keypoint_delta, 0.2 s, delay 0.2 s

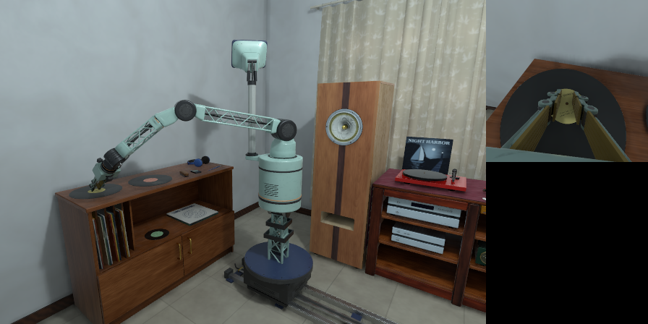R -930 520 1657, -63 64 45, 59 0 81, 31. Base. Camera 555, 0 22 98, 100 1 0

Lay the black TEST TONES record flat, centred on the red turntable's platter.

R503502498501503498501503498 B500500500
